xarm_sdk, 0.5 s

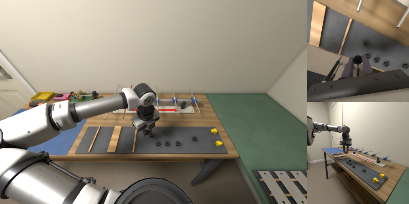R 554 31 909, 1 0 -100, 60 -80 1, 24. Base. Head 0 42. Camera 253 0 1369, 74 0 -67, 0 -100 0
arm.set_servo_cartesian([553.9, 31.0, 909.0, 179.7, -0.2, 36.6])
arm.set_gripper_position(187)
base.move(0.0, 0.0, 0.0)
head.move(0.1, 41.9)

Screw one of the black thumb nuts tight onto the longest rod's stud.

arm.set_servo_cartesian([655.8, 116.0, 943.3, 180.0, 0.5, 80.7])
arm.set_gripper_position(111)
